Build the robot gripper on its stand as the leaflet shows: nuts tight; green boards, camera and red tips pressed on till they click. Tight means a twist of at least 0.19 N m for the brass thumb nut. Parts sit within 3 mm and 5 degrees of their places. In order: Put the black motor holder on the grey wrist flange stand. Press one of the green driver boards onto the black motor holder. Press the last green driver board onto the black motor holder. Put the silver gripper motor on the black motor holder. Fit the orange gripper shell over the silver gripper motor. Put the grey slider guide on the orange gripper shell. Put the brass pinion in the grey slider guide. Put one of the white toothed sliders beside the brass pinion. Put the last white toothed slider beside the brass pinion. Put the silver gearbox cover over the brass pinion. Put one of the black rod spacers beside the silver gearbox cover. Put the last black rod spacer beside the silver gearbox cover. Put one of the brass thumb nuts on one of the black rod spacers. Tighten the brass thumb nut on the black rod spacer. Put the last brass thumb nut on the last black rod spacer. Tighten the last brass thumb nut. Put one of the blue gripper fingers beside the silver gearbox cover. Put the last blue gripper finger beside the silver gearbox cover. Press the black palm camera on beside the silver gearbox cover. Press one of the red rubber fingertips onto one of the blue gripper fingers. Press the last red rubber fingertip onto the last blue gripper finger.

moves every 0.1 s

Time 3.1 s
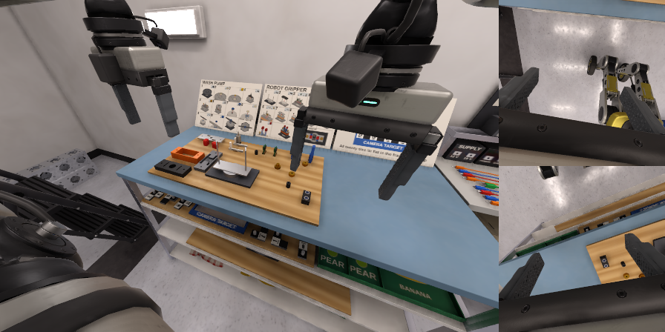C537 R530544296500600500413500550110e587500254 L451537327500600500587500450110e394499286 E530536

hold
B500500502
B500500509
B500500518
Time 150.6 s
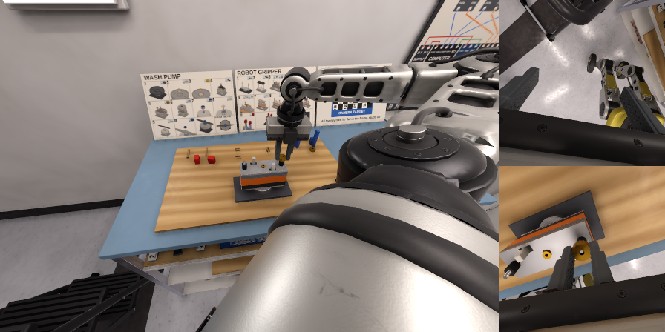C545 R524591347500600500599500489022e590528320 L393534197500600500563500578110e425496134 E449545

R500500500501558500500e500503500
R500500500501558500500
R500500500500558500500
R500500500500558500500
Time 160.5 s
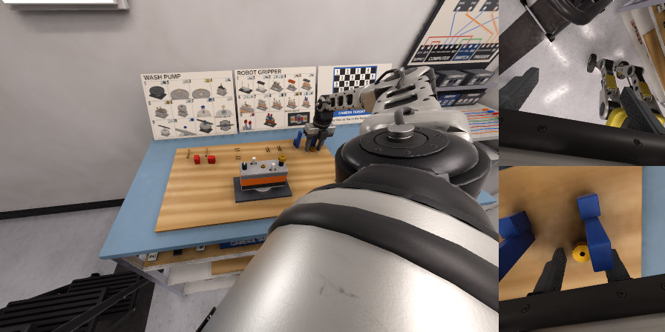C545 R570624398500600500599500513045e576536334 L393534197500600500563500578110e425496134 E449545

R500500500500500500460
R500500500500500500460
R500500500500500500460
R499500500500500501477
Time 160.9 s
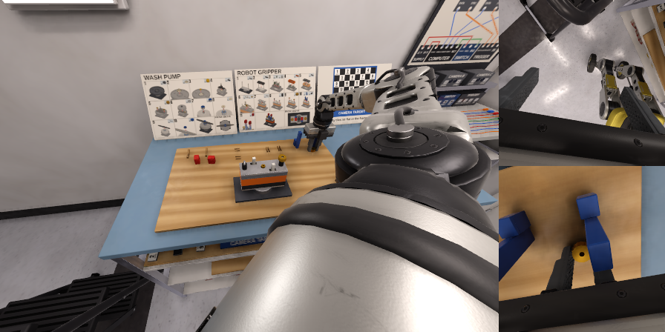C545 R570624398500600500599500513023e576536334 L393534197500600500563500578110e425496134 E449545

hold
hold
hold
hold
R500492500
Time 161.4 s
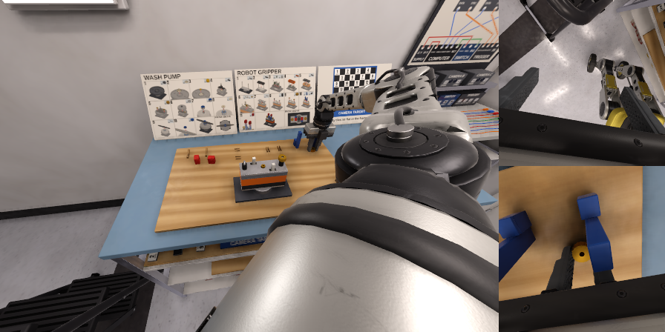C545 R570624398500600500599500513023e576536334 L393534197500600500563500578110e425496134 E449545

R499483498500497500500
R491477493500484500500
R481476487500471500500
R476480483500463500500
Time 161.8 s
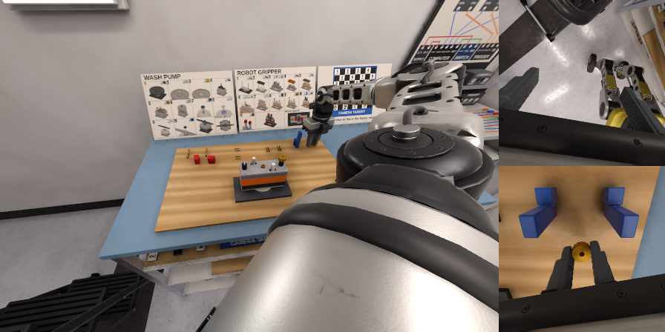C545 R564614394500600501591500542023e581533330 L393534197500600500563500578110e425496134 E449545

R475485481500460500500
R474487481499459500500e510498491
R474488481499459500500e507501493
R474488482500459500500
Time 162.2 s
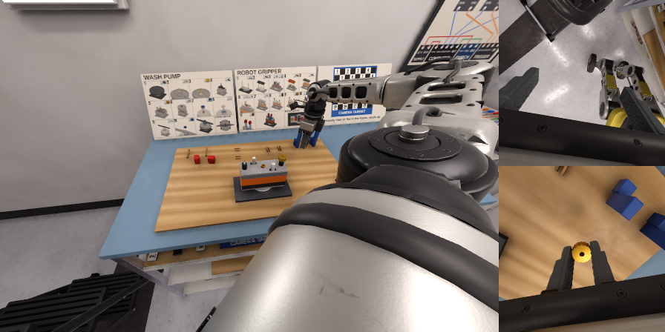C545 R553608385500600500548500588023e586531325 L393534197500600500563500578110e425496134 E449545

R474488482500459500500
R475488481499459500500
R474488481499459500500
R474488482499459500500
